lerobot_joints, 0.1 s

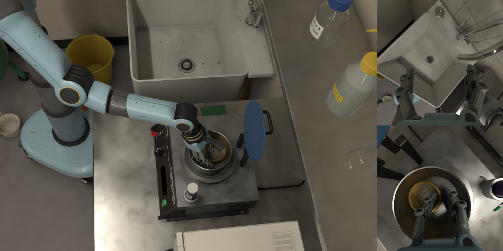R joints 31 25 51 13 -61 -154, 591 -537 131, 37 -23 -90, -62 -78 -5, 16. L joints 30 0 90 0 -95 -136, 601 241 276, 41 0 -91, 64 -71 29, 104. Torso joints 736. Camera 390 -1029 1378, 11 44 -89, 99 -11 6
{"right_j1.pos": 31.2, "right_j2.pos": 25.5, "right_j3.pos": 51.5, "right_j4.pos": 13.4, "right_j5.pos": -60.9, "right_j6.pos": -154.3, "right_grip.pos": 15, "left_j1.pos": 29.7, "left_j2.pos": 0.0, "left_j3.pos": 89.8, "left_j4.pos": 0.0, "left_j5.pos": -95.4, "left_j6.pos": -135.6, "left_grip.pos": 100, "t1.pos": 735.9}

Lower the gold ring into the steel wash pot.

{"right_j1.pos": 30.2, "right_j2.pos": 26.9, "right_j3.pos": 58.5, "right_j4.pos": 14.3, "right_j5.pos": -67.0, "right_j6.pos": -153.2, "right_grip.pos": 15, "left_j1.pos": 29.7, "left_j2.pos": 0.0, "left_j3.pos": 89.9, "left_j4.pos": 0.0, "left_j5.pos": -95.4, "left_j6.pos": -135.6, "left_grip.pos": 100, "t1.pos": 735.9}
